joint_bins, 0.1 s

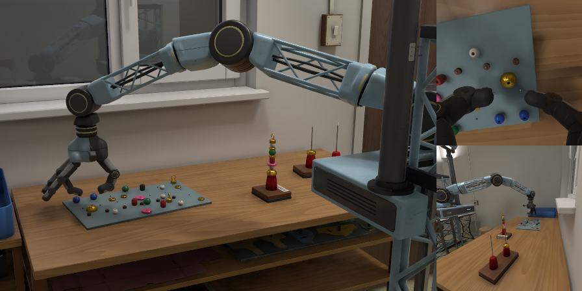R joints -37 70 21 48 -21 65 -30, 702 648 63, 0 0 -100, 10 99 0, 42, tips 0 -34 158, 30 125 157, 0 32 161, -30 125 157. Torso joints 485. Base. Camera -875 940 629, 88 -39 -26, -41 -91 0

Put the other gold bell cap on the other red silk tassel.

128 130 128 128 128 126 128 72 128 128 128 128 128 128 128 128 128 128 128 128 128 128 128 128
